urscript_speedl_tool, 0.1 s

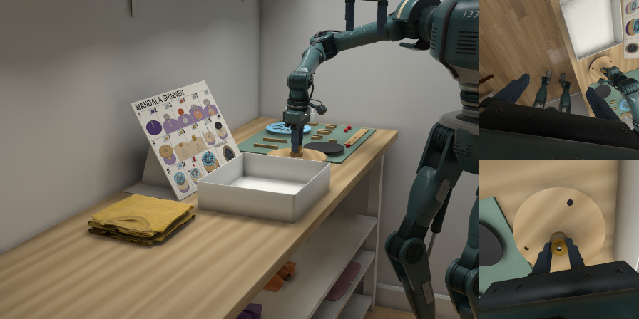R 182 590 2190, -1 100 1, -40 1 -91, 29. L 326 190 1892, 0 100 0, -52 0 86, 110. Base. Camera 668, 0 28 96, 100 0 0

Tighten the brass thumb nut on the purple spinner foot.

speedl(in_tool([0.000, 0.000, 0.000, -0.01, -0.01, 2.06]), a=5) # right
rq_move(255) # right
speedl(in_tool([0.000, 0.000, 0.000, 0.00, 0.00, 0.00]), a=5) # left
rq_move(0) # left
set_base([0.000, 0.000, 0.00])
